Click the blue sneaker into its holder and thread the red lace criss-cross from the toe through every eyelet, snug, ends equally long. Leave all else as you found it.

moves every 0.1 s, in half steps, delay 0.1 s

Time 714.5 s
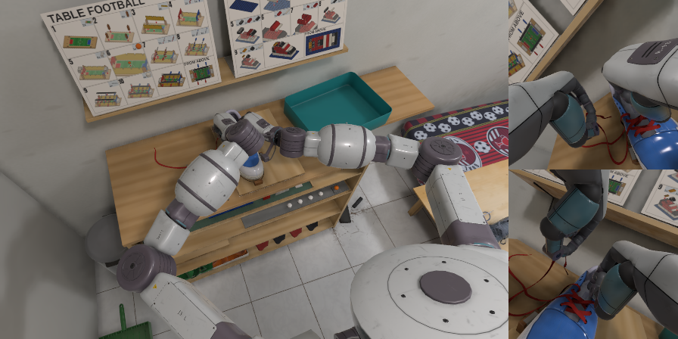C557 R485738444455584530449448568000t530555600i526560654m508554593e638705393 L469727428472595514544526414000t524450633i528435635m509445579e430711307

hold
Rt500501500
hold
hold
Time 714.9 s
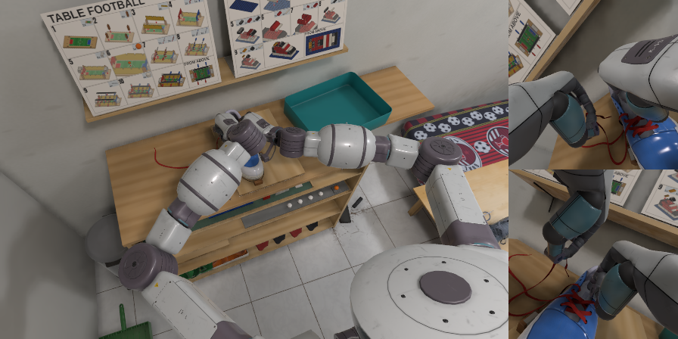C557 R485738444455584530449448568000t529555600i526560654m508554593e638705393 L469727429471595513544526414000t524450633i528435635m509445579e431711307

L504502501501506490500
R499504502 L509504503506514479500
L509506505508518473500
L509506505507518475500
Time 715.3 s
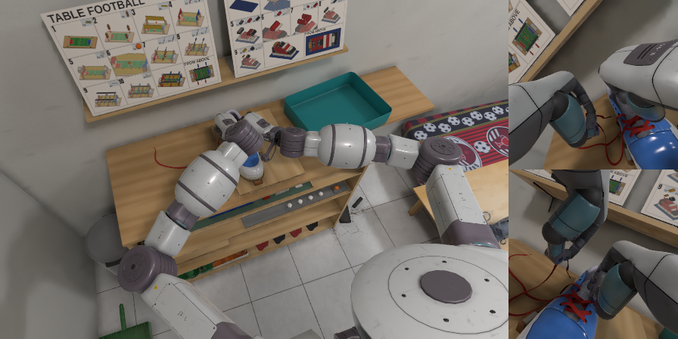C557 R485738444454584530449448568000t530555599i526560654m508554593e638705393 L471728429478596516542524412000t524450633i528435635m509445579e430713305

Rt500499500 L503502503505512485500
L502502501503504492500
hold
hold
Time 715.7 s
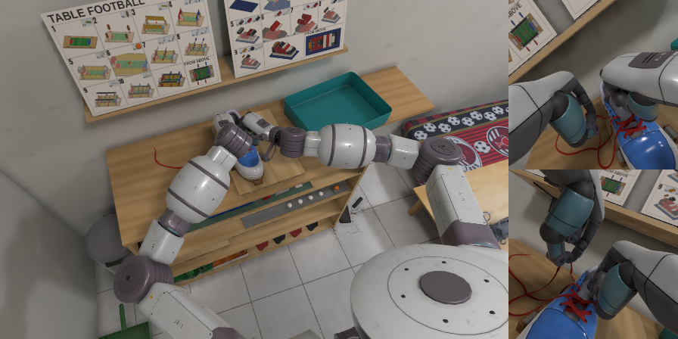C557 R485738444455584530449448568000t530555599i526560654m508554593e638705393 L472728430491597521537523410000t524450633i528435635m509445579e428716301

hold
hold
hold
L503502503
L507504505
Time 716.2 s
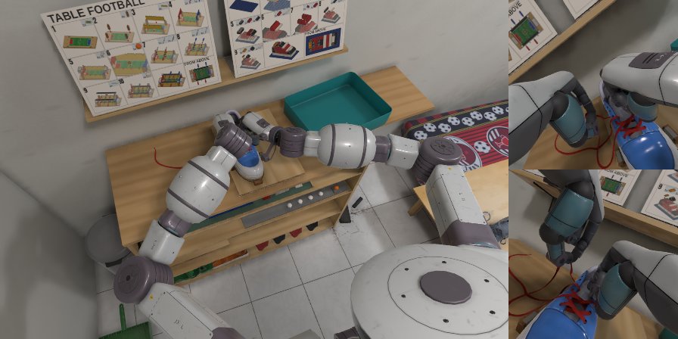C557 R485738444455584530449448568000t530555600i526560654m508554593e638705393 L472728430492597521537522410000t524450633i528435635m509445579e428716301

L509506505e502496505
L507506505
Rt500499501 L507506505
L507508505
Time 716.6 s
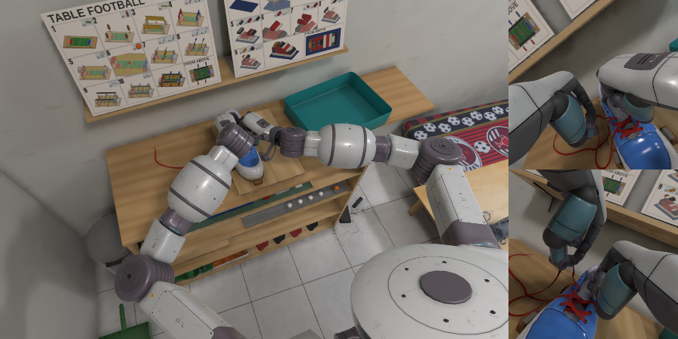C557 R485738444455584530449448568000t530555600i526560654m508554593e638705393 L474729431491597521537522410000t524450633i528435635m509445579e428715302

L504508506
L502506505
R498504499 L501504503
hold
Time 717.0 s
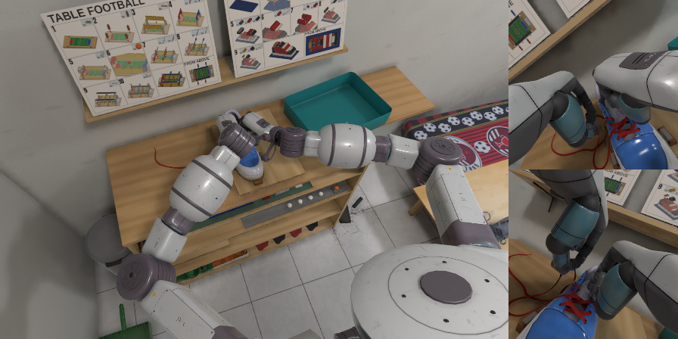C557 R485738444455584530449448568000t530555600i526560654m508554593e638705393 L475731432492597521537522410000t524450633i528435635m509445579e429716303

hold
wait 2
L497504501504500489500
L497510501510500478500
L494514498512500472500
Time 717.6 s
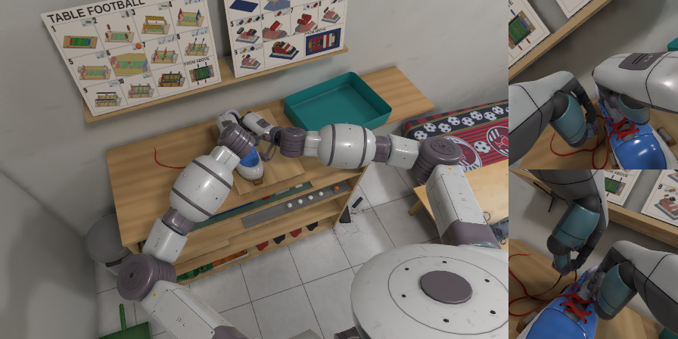C557 R485738444454584530449448568000t530555600i526560654m508554593e638705393 L475731432494597522538522410000t524450633i528435635m509445579e429717302

L496514499512502472500
L496514501515504469500
L495514502518506468500e486534450
L494514500520508467500e487534448
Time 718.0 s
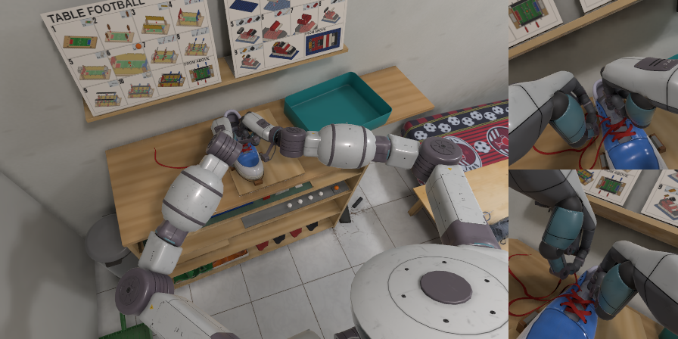C557 R485738444454584530449448568000t530555600i526560654m508554593e638705393 L475733432514594531541522412000t524450633i528435635m509445579e427724294

L494512500520508467500e489536447
L496516499520508467500
L496516501520508469500
L496518501520508469500
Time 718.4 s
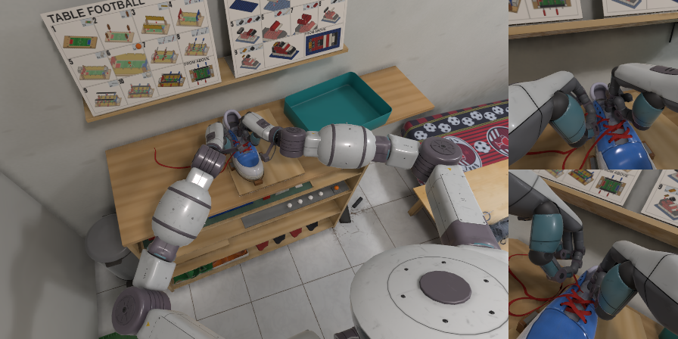C557 R485738444455584530449448568000t530555600i526560654m508554593e638705393 L475735432537583541542525413000t524450633i528435635m509445579e425731284

L497516501520508469500
L497516501520508469500
L499514502518506473500
Rt499500500 L499510502511504483500
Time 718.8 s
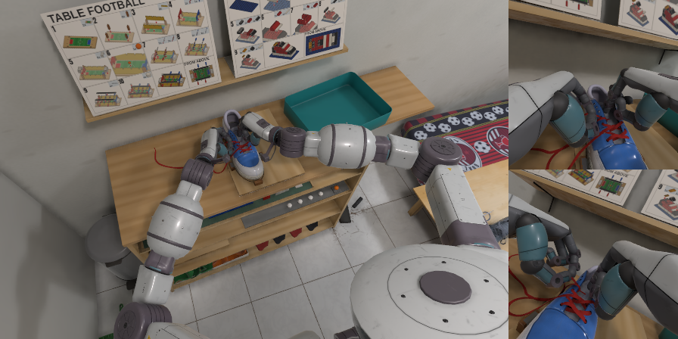C557 R485738444455584530449448568000t530555600i526560654m508554593e638705393 L476737433556567549543527414000t524450633i528435635m509445579e426738276

Rt500501500
hold
hold
hold
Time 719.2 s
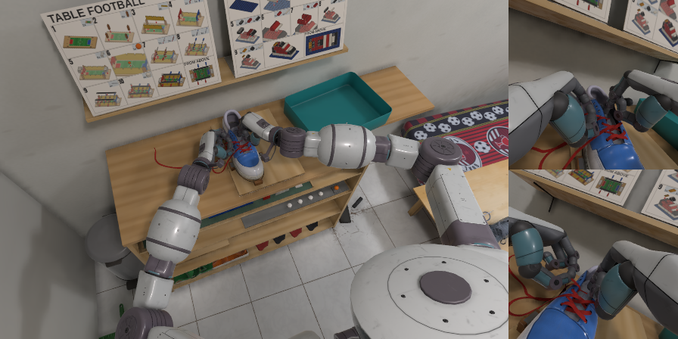C557 R485738444455584530449448568000t530555600i526560654m508554593e638705393 L476738433562560551543528414000t524450633i528435635m509445579e426740274

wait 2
Rt500500501 L502504501501494485500
L503506499501488473500
L504510499500486470500
Rt500499500 L504506499501486473500e529542491
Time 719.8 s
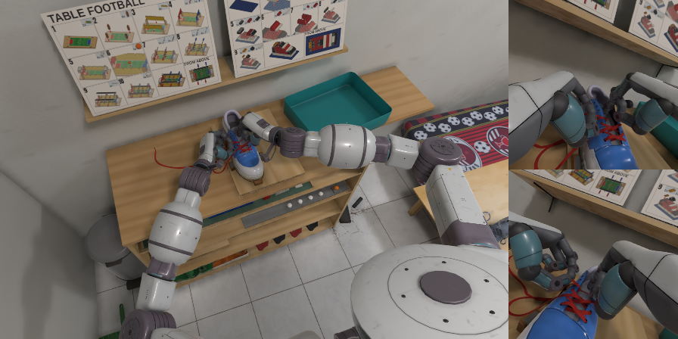C557 R485738444455584530449448568000t530555600i526560654m508554593e638705393 L476738433565554554549524416000t524450633i528435635m509445579e428744273

L506508500501490479500
L504506501500494487500
hold
hold
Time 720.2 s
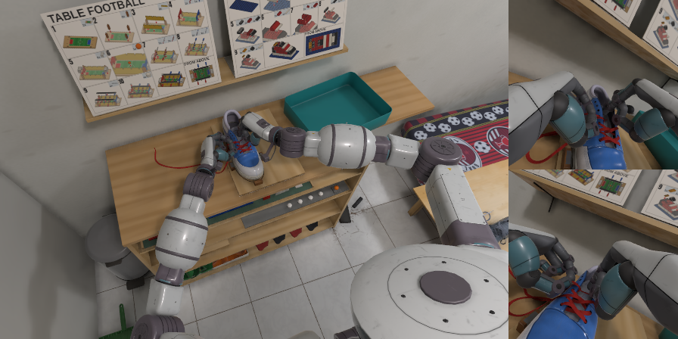C557 R485738444455584530449448568000t530555600i526560654m508554593e638705393 L477739433569543559558516420000t524450633i528435635m509445579e433751271

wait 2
R500498500
R501492498
R501488498
R501486496
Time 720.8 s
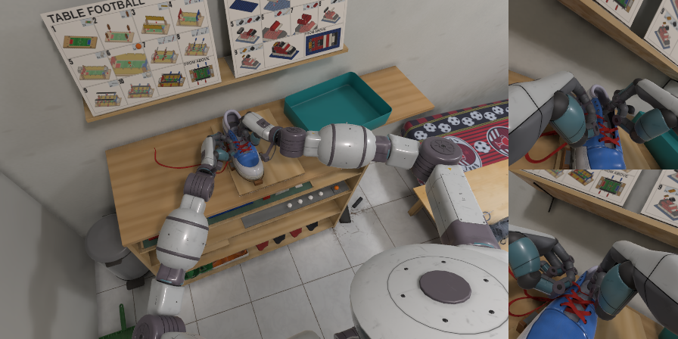C557 R485738444455584530449448568000t530554600i526560654m508554593e638705393 L477739433569543559558516420000t524450633i528435635m509445579e433751272

R501486496t500501500
R501486496
R502484494
R503478492e505478504
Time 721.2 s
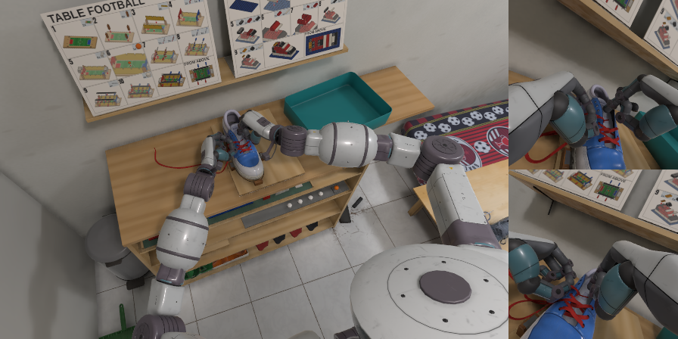C557 R486735443454584530449448568000t530555600i526560654m508554593e638703393 L477739433569543559558516420000t524450633i528435635m509445579e433751272

R505464491
R513456492
R537462498
R559478506
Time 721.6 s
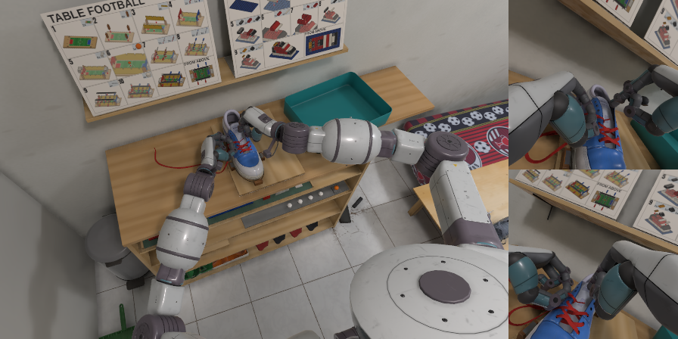C557 R487728442454584531449447568000t530555600i526560654m508554593e640699394 L477739433569543559558516420000t524450633i528435635m509445579e433751272

R568494505501506509500e566512481
R560508498503516520500e560544475
R544524484506526532500e538580471
R527534473509534539500e514612467
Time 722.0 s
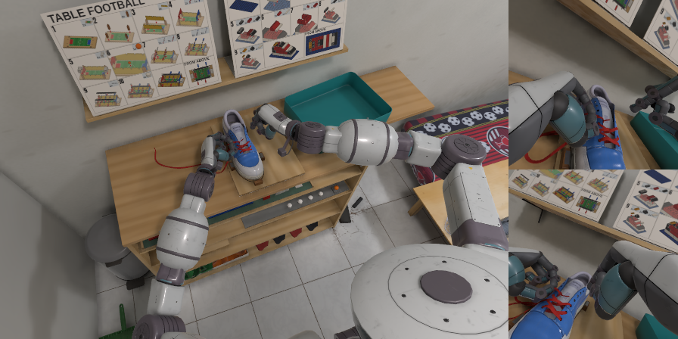C557 R500725442451580534456443570000t530555600i526560654m508554593e652701390 L477739433569543559558516420000t524450633i528435635m509445579e433751271

R516538467511538546500e491634459
R513538464514542550500e473642452
R515538465513544552500e459638447
R513538464513542552500e447628445
